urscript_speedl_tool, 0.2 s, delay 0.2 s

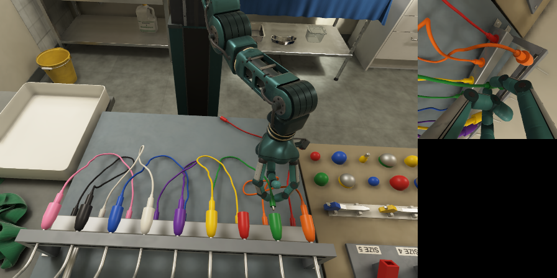R 166 528 242, -2 78 -63, -3 -63 -78, 21, tips 0 29 106, 12 7 150, -11 7 150. Base. Camera 1526, 2 79 61, 100 -3 0

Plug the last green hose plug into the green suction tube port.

speedl(in_tool([0.002, 0.022, 0.017, 0.00, 0.00, 0.00]), a=5)
rq_move(225)
set_thumb([0.000, 0.000, 0.000])
set_index([0.000, 0.000, 0.000])
set_middle([0.000, 0.000, 0.000])
set_base([0.000, 0.000, 0.00])
